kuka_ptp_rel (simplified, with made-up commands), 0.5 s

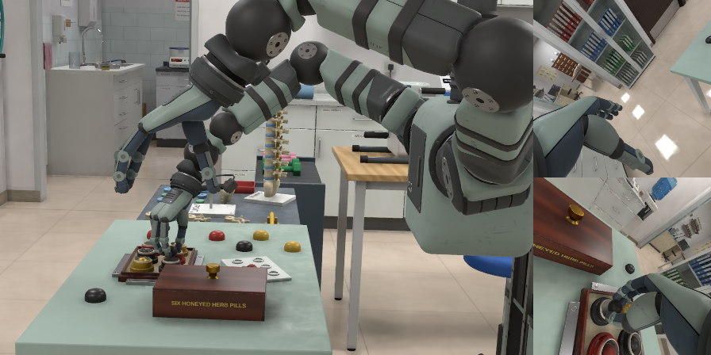R joints 123 34 23 91 2 -21 -75, 561 -207 58, -1 0 -100, 60 80 -1, 18, tips 13 23 105, 21 54 106, 5 54 105, -8 34 48. L joints 167 61 41 103 74 -15 -54, 468 377 309, 0 0 -100, -100 0 0, 81, tips 13 10 103, 18 -89 104, 3 -89 105, -11 -90 102. Torso joints 675. Base. Camera 329 1215 482, 3 -98 -19, -100 -4 3

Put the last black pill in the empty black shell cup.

R: PTP_REL {A1 -1.11, A2 -0.10, A3 -0.08, A4 -0.30, A5 -0.60, A6 0.59, A7 -0.27}
R: GRIP(35.1)
R: SET_thumb({thumb_x -0.2, thumb_y -9.8, thumb_z 0.2})
R: SET_index({index_x 0.3, index_y 10.5, index_z 0.3})
R: SET_middle({middle_x 0.0, middle_y 11.1, middle_z 0.3})
R: SET_ring({ring_x 0.0, ring_y 0.0, ring_z 2.9})
